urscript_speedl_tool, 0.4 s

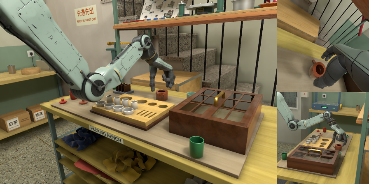R 107 267 961, 0 100 -1, 86 1 51, 85, tips 20 4 149, 31 108 150, 8 108 150, -14 49 80. Base. Camera 351, -2 29 96, 100 5 0

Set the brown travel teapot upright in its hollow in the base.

speedl(in_tool([-0.002, 0.001, 0.009, 0.00, 0.00, 0.00]), a=5)
rq_move(67)
set_thumb([0.000, 0.003, 0.000])
set_index([0.000, -0.003, 0.000])
set_middle([0.000, -0.002, 0.000])
set_ring([0.000, 0.000, 0.000])
set_base([0.000, 0.000, 0.000])
